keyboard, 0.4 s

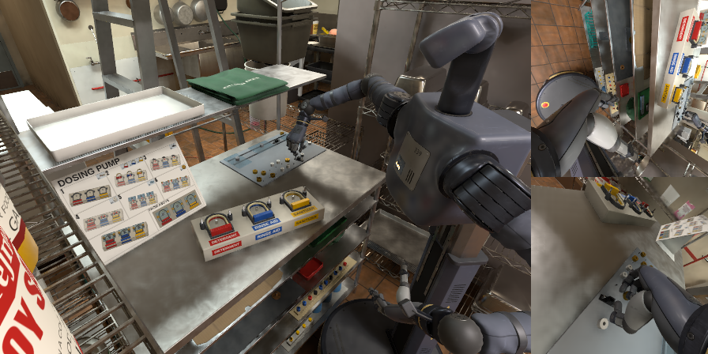R 146 729 1284, 0 100 0, -54 0 -84, 8, tips 18 30 106, 18 64 108, 6 43 74, -10 40 66, -21 39 59. L 309 669 513, 8 5 100, 51 -86 0, 96, tips 15 12 123, 21 -106 124, 4 -106 125, -13 -107 122, -28 -104 102. Base. Camera 771, -1 56 83, 100 1 0

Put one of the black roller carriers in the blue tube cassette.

R> d1 f9 q1
